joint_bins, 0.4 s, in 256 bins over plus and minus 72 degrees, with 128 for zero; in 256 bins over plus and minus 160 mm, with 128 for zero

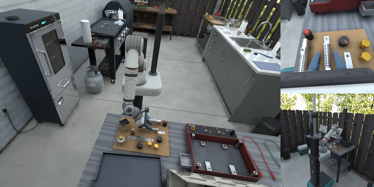R joints 6 41 120 71 49 25, 516 108 916, 5 71 -70, 100 -8 0, 35. Torso joints 568. Base. Camera 1163 -16 1726, -78 4 -63, -1 100 7

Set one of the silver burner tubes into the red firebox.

126 134 127 134 126 122 82 128 128 128 128
